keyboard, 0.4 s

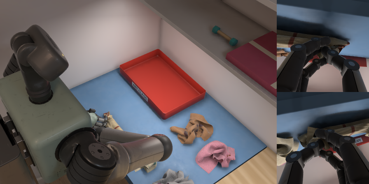R -104 1296 892, 42 70 58, -64 -23 74, 0, tips 0 -5 143, 23 -5 143, 0 11 149, -23 -7 143. L -176 1298 1019, 59 71 39, -58 4 81, 0, tips 0 6 144, 23 5 143, 0 -10 149, -23 7 143. Base. Camera 1349, 0 73 69, 100 -1 0

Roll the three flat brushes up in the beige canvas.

R> a1 f4 s1 i1 l1 L> a2 f4 s2 i1
